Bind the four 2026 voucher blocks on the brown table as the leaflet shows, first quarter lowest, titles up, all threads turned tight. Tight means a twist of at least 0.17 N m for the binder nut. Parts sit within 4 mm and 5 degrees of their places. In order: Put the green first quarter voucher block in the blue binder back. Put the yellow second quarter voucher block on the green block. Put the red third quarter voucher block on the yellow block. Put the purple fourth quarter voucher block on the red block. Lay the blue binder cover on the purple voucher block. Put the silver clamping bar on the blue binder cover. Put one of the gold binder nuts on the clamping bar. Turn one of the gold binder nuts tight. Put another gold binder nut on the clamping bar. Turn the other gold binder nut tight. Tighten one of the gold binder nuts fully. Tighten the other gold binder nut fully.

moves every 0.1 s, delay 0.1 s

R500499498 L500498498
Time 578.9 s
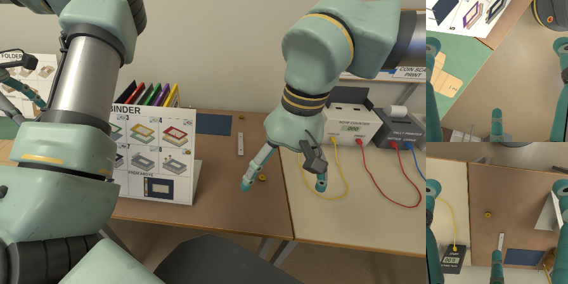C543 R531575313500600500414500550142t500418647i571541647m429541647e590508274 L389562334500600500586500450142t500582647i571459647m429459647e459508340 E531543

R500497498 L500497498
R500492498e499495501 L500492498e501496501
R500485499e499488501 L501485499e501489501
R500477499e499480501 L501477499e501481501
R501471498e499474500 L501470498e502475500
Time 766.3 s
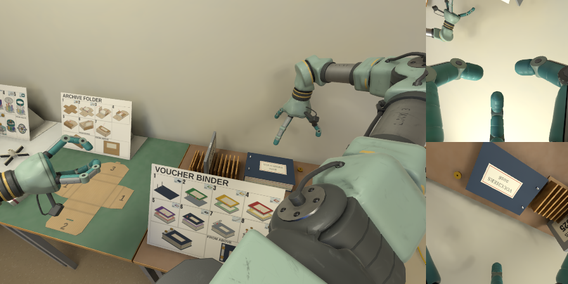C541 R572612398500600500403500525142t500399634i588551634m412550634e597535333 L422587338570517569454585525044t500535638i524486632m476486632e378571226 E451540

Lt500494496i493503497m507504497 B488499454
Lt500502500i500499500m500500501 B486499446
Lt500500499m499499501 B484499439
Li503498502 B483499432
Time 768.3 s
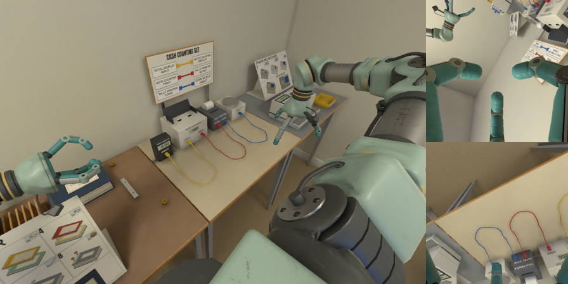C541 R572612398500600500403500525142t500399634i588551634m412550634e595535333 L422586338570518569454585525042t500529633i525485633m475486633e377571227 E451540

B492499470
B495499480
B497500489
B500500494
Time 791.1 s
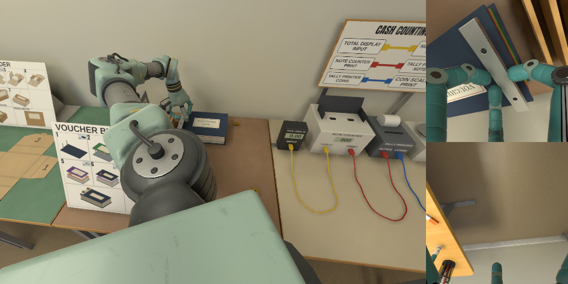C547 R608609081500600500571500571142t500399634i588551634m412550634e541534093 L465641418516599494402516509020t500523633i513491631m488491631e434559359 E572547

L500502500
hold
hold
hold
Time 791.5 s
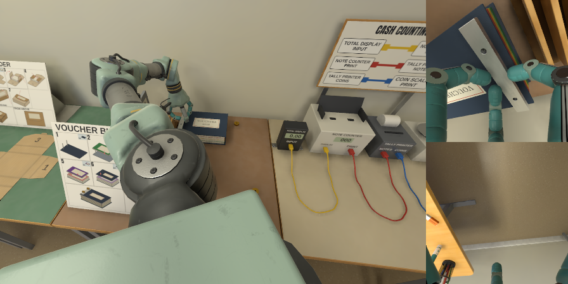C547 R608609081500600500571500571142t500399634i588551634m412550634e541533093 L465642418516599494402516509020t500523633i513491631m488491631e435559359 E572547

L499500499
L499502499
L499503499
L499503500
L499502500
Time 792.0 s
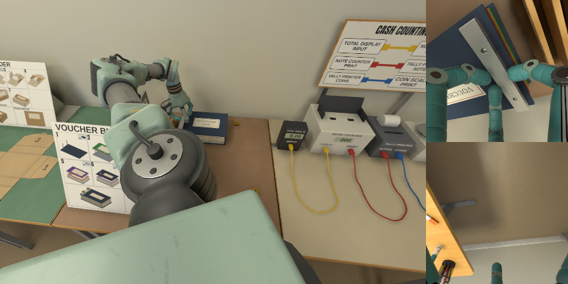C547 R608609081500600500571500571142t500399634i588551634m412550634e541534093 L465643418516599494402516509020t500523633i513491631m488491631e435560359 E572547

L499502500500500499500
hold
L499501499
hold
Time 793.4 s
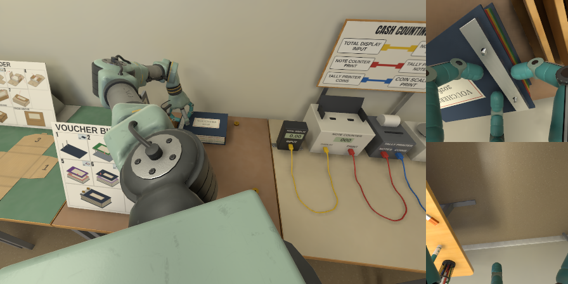C547 R608609081500600500571500571142t500399634i588551634m412550634e541534093 L465644418516598494402517509040t500528633i524486632m476486633e435560360 E572547

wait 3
Lt500498500
hold
hold
L499497500
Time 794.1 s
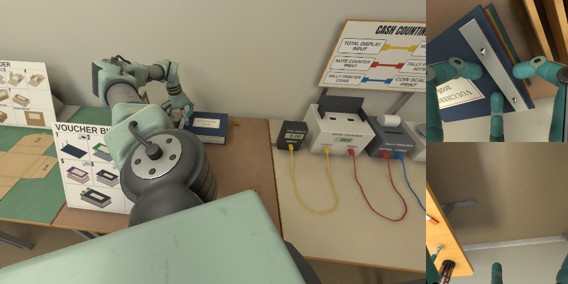C547 R608609081500600500571500571142t500399634i588551634m412550634e541534093 L465644418516598494402517509042t500530633i525486632m475485633e435560360 E572547

L500486499t500499499e495498497
L503474496500501500500e491494495
L514469482501505501500
L528471466501510502500
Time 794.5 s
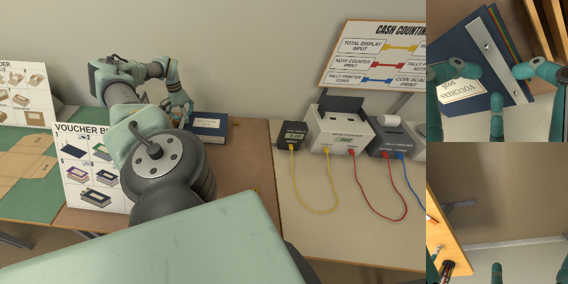C547 R608609081500600500571500571142t500399634i588551634m412550634e541533093 L466639418516598494402517510042t500529632i525486632m475485633e434560359 E572547

L540479451502514502500
L548486444502517502500e486491490
L552492440503518502500e492496494
L553496438502519503500e501497501
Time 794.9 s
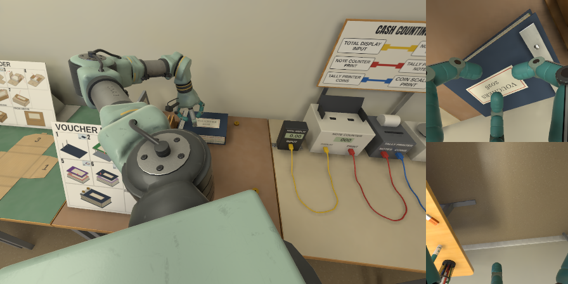C547 R608609081500600500571500571142t500399634i588551634m412550634e541533094 L478633403513599494404514525042t500529632i525486632m475485633e428555355 E572547

L554499438502519503500e509498507
L553502438502519502500e516499512
L553505438502518502500e523499517
L553506438502518502500e532499522
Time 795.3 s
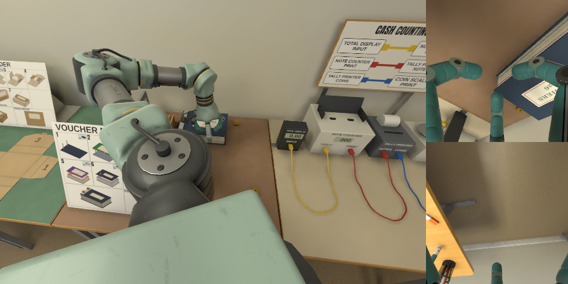C547 R608609081500600500571500571142t500399634i588551634m412550634e541534094 L496633383508600495411509545042t500529632i525486632m475485633e430555356 E572547

L552509438502518502500e543500526
L552511439502519502500e555501529
L552514439502518502500
L551516440502518502500
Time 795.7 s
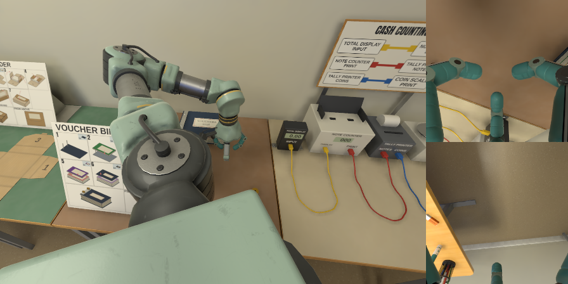C547 R608610081500600500571500571142t500399634i588551634m412550634e541534094 L514637363504600497422505563042t500529632i525486632m475485633e442555364 E572547

L549518442502517502500
L546519445502517502500
L539519453502514502500
L531516462501511501500
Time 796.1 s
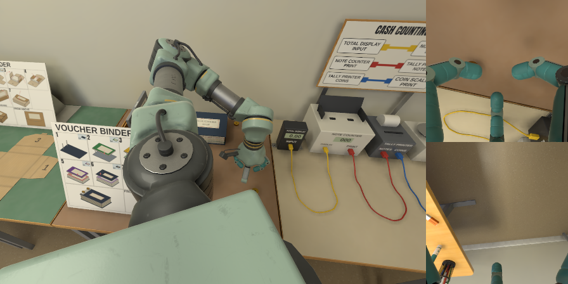C547 R608610081500600500571500571142t500399634i588551634m412550634e541533094 L530643345500600499436501577042t500529632i525486632m475485633e469554374 E572547

L518510476500507500500
L508505488
hold
hold
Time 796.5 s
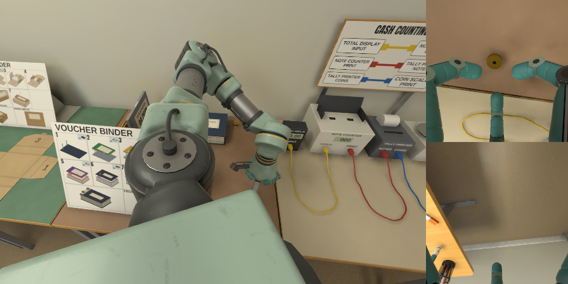C547 R608610081500600500571500571142t500399634i588551634m412550634e540533094 L536647337500600500442500582042t500529632i525486632m475485633e485557375 E572547

hold
hold
hold
hold
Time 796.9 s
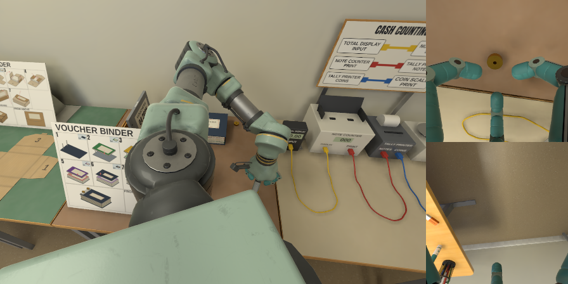C547 R608610081500600500571500571142t500399634i588551634m412550634e541533094 L536647337500600500442500582042t500529632i525486632m475485633e486557375 E572547

L499499501
L499499502
hold
hold
hold
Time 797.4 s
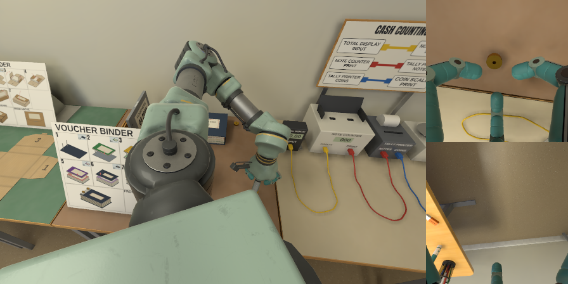C547 R608610081500600500571500571142t500399634i588551634m412550634e541533094 L536647337500600500442500582042t500529632i525486632m475485633e486557375 E572547

L498509498501500500500t500497500i497501500m503502499
L497519496t500496499i495502498m505503497
L497526496t500498501i498501501m503502500
L497526497t500497499i495503498m505503498
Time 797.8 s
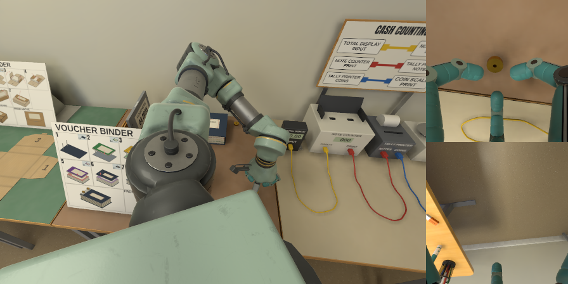C547 R608610081500600500571500571142t500399634i588551634m412550634e541533094 L536650336500600501442499582035t500526632i522487631m478487631e487558375 E572547

L498522499t500502500i501500501m499499501
L498518499t500501500i501500501m499499501
L499512500t500501501
hold
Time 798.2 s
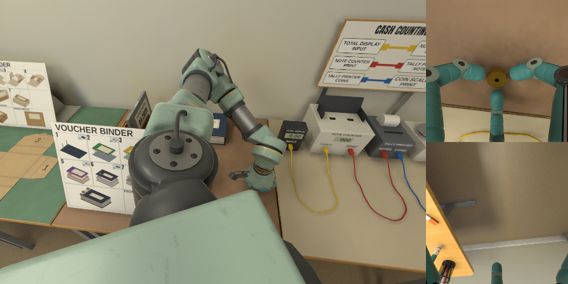C547 R608610081500600500571500571142t500399634i588551634m412550634e541533094 L536658336500600501442499582035t500526632i522488632m478487632e490561374 E572547

hold
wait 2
Lt500494500i495502500m504503500
hold
Li495502500m504503500
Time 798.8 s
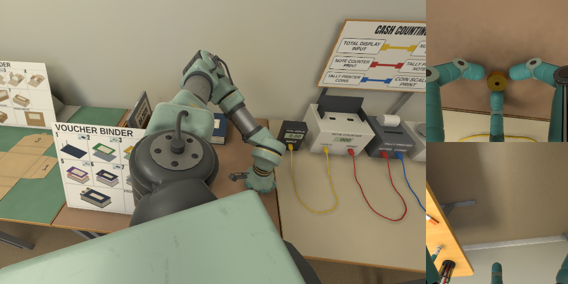C547 R608610081500600500571500571142t500399634i588551634m412550634e541533094 L536659336500600501442499582034t500525633i522488633m478487633e491562374 E572547

Lt500501500i499501500m501500500
Lt500497498i494504496m506503497
Lt500499500i498501500m502501500
Lt500497498i494503497m506503497
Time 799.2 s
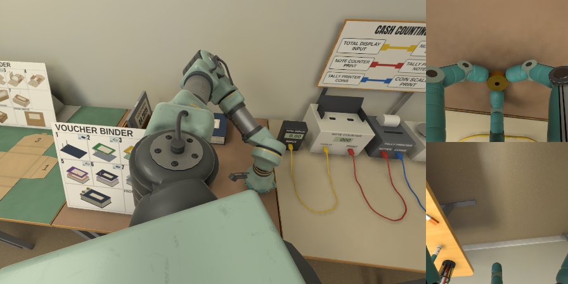C547 R608610081500600500571500571142t500399634i588551634m412550634e541533094 L536659336500600501442499582025t500521632i517490632m482490632e491562374 E572547

Lt500493496i490506494m510506494
Lt500491494i487508490m513508490
Lt500493496i489506493m511506493
Lt500495497i492505495m508504495
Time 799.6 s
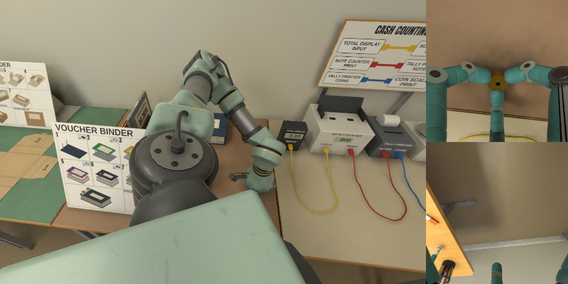C547 R608610081500600500571500571142t500399634i588551634m412550634e541533094 L536659336500600501442499582019t500519631i514492631m485492631e491562374 E572547

Lt500496498i493504496m507503496
Li494503497m506503497
Lt500497498i495503497m505502497
L499497501i496502497m504502498
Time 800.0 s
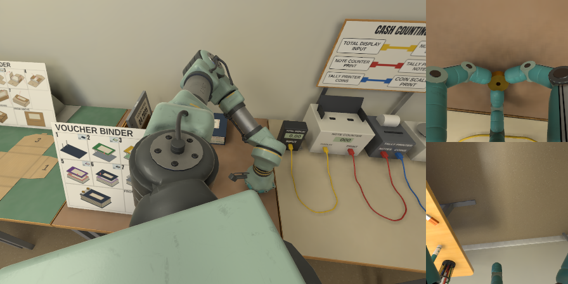C547 R608610081500600500571500571142t500399634i588551634m412550634e541533094 L536659336500600501442499582019t500519632i515492631m485492631e491562374 E572547

L499486501t500498499i496502498
L498473504500498500500m504502498
L495463519500492500500
L491460537500484500500
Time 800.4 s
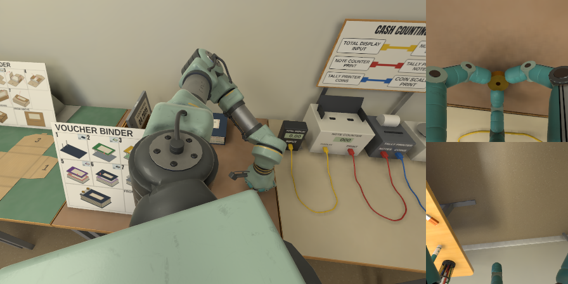C547 R608610081500600500571500571142t500399634i588551634m412550634e541533093 L536656336500600501442499581020t500520632i515492632m485492631e489561374 E572547

L484464556500475500500
L478469567500469500500
L471474573500466500500
L464477573500464500500
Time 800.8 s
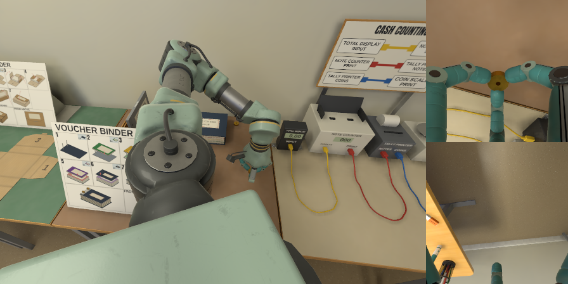C547 R608610081500600500571500571142t500399634i588551634m412550634e541533094 L532644351500600501425499566020t500520632i515492632m485492631e472555374 E572547

L458479571500464500500
L453481568500464500500
L447484565501464500500e453500481
L442486561501463500500e456502481
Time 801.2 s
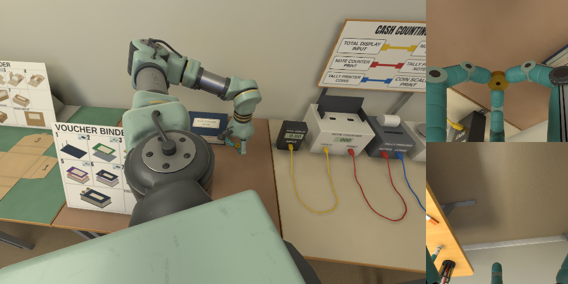C547 R608610081500600500571500571142t500399634i588551634m412550634e541533093 L520637374500600500405500531020t500520632i515492632m485492631e454553370 E572547

L437490556501460500500e459504480
L433493551500458500500
L429496546501456500500
L426498541501456500500
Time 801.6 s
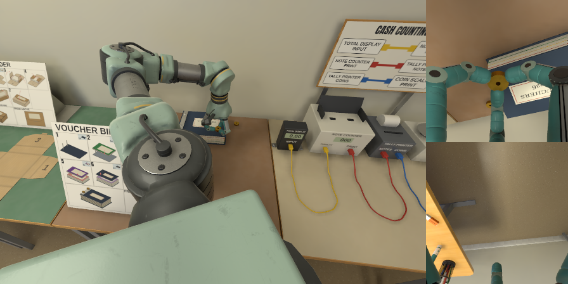C547 R608610081500600500571500571142t500399634i588551634m412550634e541533093 L500633393500600500401500487020t500520632i515492632m485492631e440554363 E572547

L424501534501457500500
L425503527500460500500e471506478
L434505519500466500500e476508481
L446505512500474500500
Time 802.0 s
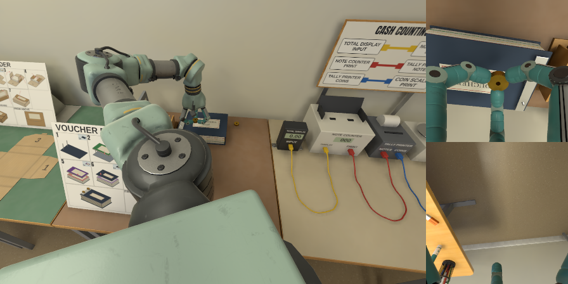C547 R608610081500600500571500571142t500399634i588551634m412550634e541534093 L476634405500600500419500442020t500520632i515492632m485492631e430555356 E572547

L466503506501484500500
L483501502501492500500
hold
L499499500
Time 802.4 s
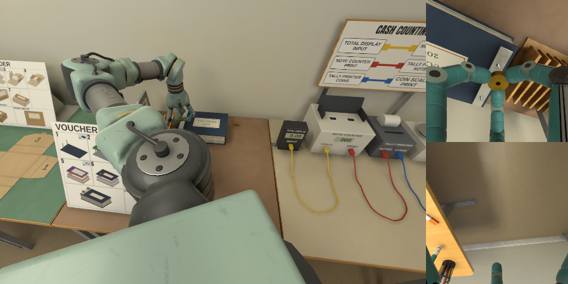C547 R608609081500600500571500571142t500399634i588551634m412550634e542533093 L462635408500600500435501424020t500520632i515492632m485492631e425556352 E572547

L499499500500500501500
L499499500
Li497503497m503502498
L500502500500496500500
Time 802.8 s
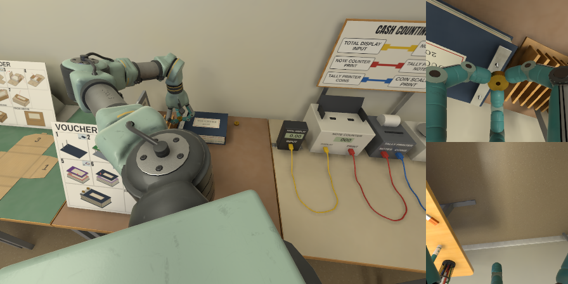C547 R608609081500600500571500571142t500399634i588551634m412550634e541533093 L462635409500600501435500424020t500520632i515492632m485492631e425556352 E572547

L500508500500490500500
L500513501499484499500
L500515501499482499500t500496498i495503498m504502498
L499513501499484500500
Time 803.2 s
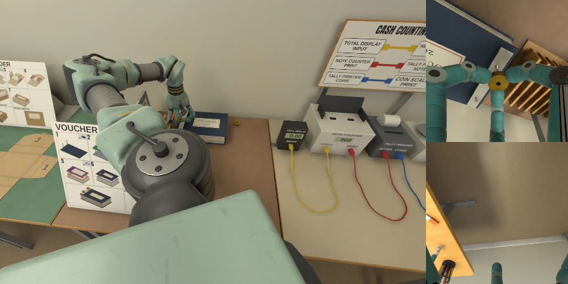C547 R608609081500600500571500571142t500399634i588551634m412550634e541533094 L462637409499600500442500418020t500520632i515492631m484492631e426557353 E572547

L499509500500490500500
L499505500i495503497
L499503500t500497498i496503497
L499502500i496502497
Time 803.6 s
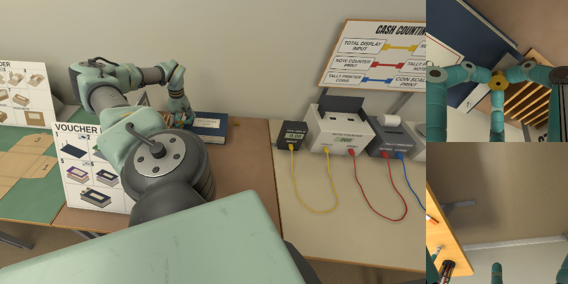C547 R608609081500600500571500571142t500399634i588551634m412550634e541533093 L462641409500600499454499411020t500520632i515492632m484492632e427559353 E572547

L499503500m503502498
hold
L499501500
Lm504502498
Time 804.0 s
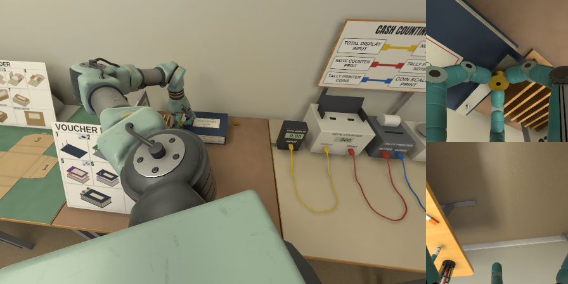C547 R608609081500600500571500571142t500399634i588551634m412550634e541533094 L462642409500600500454500411020t500520631i515492631m484492631e427560353 E572547

Lt500496498i495503497
Lm505502497
hold
L499500500500504500500
L499500500500523500500e501499501
L500500500500546500500
L500500500500564500500e501493501
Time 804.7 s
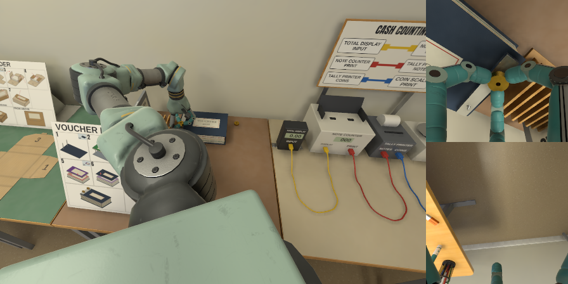C547 R608609081500600500571500571142t500399634i588551634m412550634e541533094 L462642409500600500449500414020t500519631i515492631m485492631e427559353 E572547

L500500499500572500500
L500500499500574500500
L500500499499574500500e503491503
L500500499499574500500
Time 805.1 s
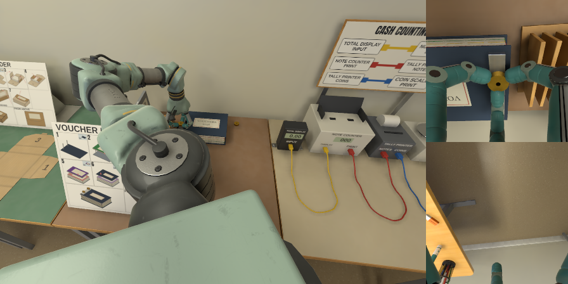C547 R608610082500600500571500571142t500399634i588551634m412550634e541534094 L462642409499600500404500472020t500519631i515492631m485492631e427557354 E572547

L500500499499574499500
L500500499500575499500e501493501
L500500499500575499500i495504497m505503498
L500500499500575500500t500496498
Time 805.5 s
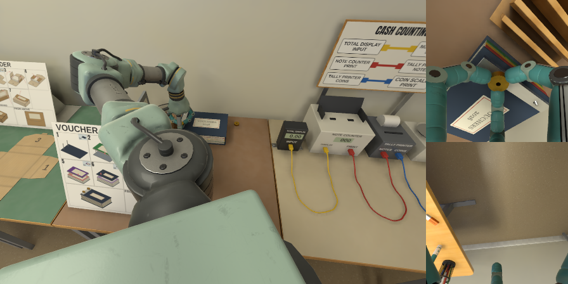C547 R608610081500600500571500571142t500399634i588551634m412550634e542534094 L462642408500600500415500552020t500519631i515492631m485492631e428554355 E572547

L500500499500574500500e503494503
L499500499500574500500
L499500499500574500500e501496501
L499500499500575500500
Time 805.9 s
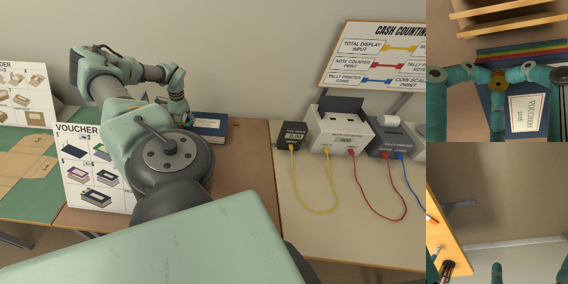C547 R608610081500600500571500571142t500399634i588551634m412550634e542534094 L462642408500600500482500598020t500520631i515492631m485493631e429551356 E572547

L499500499500575500500e502496502
L499500499499575500500i495503497m504501498
L499500500499575500500e502497501
L499500500500574500500
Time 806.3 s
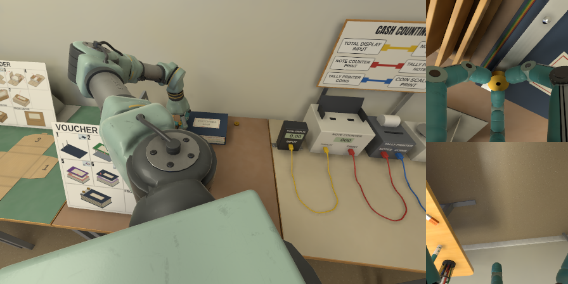C547 R608609081500600500571500571142t500399634i588551634m412550634e542534093 L462642408500600500561500579020t500520631i515492631m485492631e430550356 E572547

L499500500500574500500
L499500500500574500500i495504497e503495502
L499500500499575500500m504502498
L499500500499575500500e502498501
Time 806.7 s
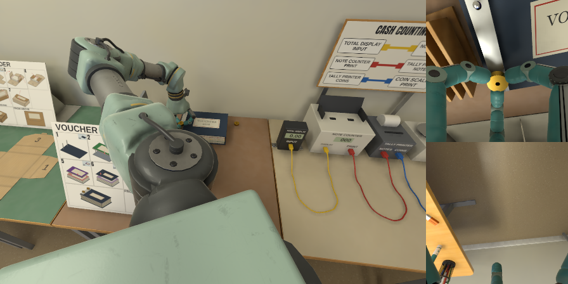C547 R608609081500600500571500571142t500399634i588551634m412550634e541534093 L462642408500600500600500508020t500519631i515492631m485492631e431548357 E572547

L499500500500575500500
L499500500500574499500
L500500500500574499500e502499502
L500500500500574500500
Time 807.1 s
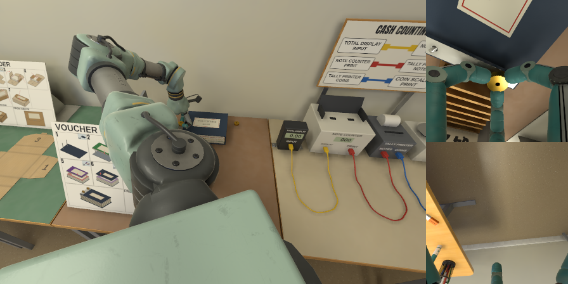C547 R608609081500600500571500571142t500399634i588551634m412550634e541533093 L462642409500600500572500431020t500519631i515492631m485492631e431547357 E572547

L500500500500571500500e501501501
L500500500500551500500
L499500500500529500500
hold
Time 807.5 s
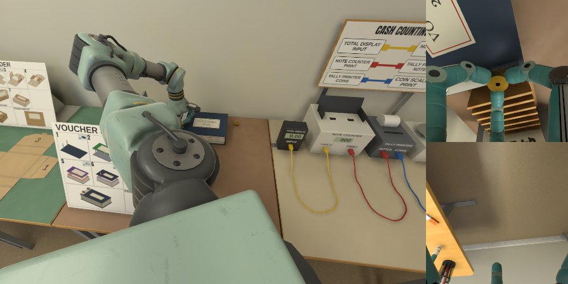C547 R608610081500600500571500571142t500399634i588551634m412550634e541534093 L462642409500600500502500400020t500519631i515492631m485492631e432547358 E572547

hold
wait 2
Lt500498500i497502499m503501499
L499499500t500500501i499500500m501500500
Lt500502500i501499500m499499500
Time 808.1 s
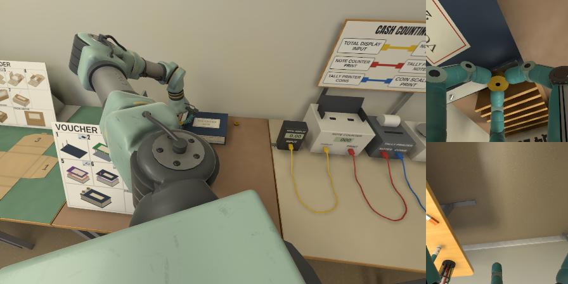C547 R608609081500600500571500571142t500399634i588551634m412550634e541533094 L462642409500600500492500400020t500520632i515492631m484491631e432546358 E572547

Lt500503499i503499500m498499500
Lt500504500i503499500m497498500
Lt500503500
Lt500501500i503498500m497498500
Lt500500501i502498501m498499501
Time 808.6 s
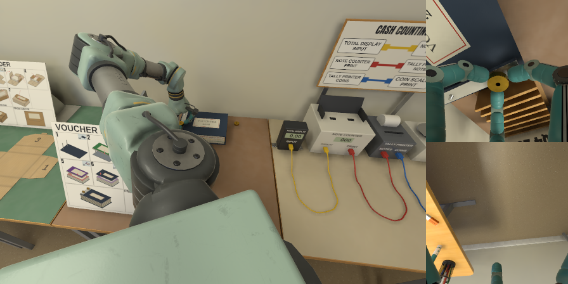C547 R608609081500600500571500571142t500399634i588551634m412550634e541533093 L462642409500600500493500400027t500523631i518490631m482490632e432546357 E572547

L499498499500487500500t500500501i502498501m498499501
L499496499500465500500
L499496498500444500500e498500499
L499497498500431500500e497502498
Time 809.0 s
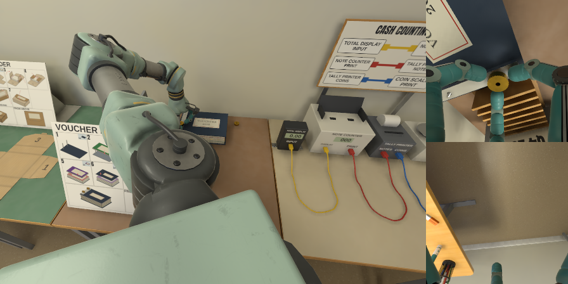C547 R608609081500600500571500571142t500399634i588551634m412550634e541533093 L462642409500600500505500400031t500524632i520489632m480489632e432546357 E572547

L499498499500427500500
L499499500500426500500t500501500
L499499500500426500500e498504499
L499499499500425500500
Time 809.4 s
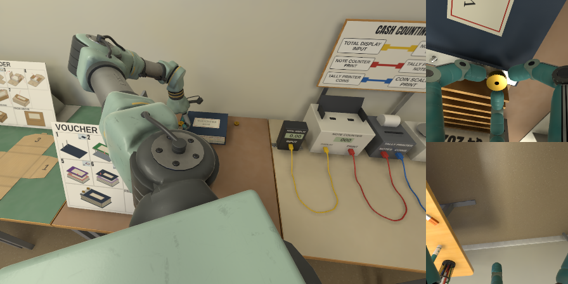C547 R608609081500600500571500571142t500399634i588551634m412550634e541534093 L462641409500600500575500433031t500524632i520488632m479488632e431547357 E572547

L499499499500425500500e497507499
L499499500500425500500
L499499500500426500500
L499499500500426501500e497506498
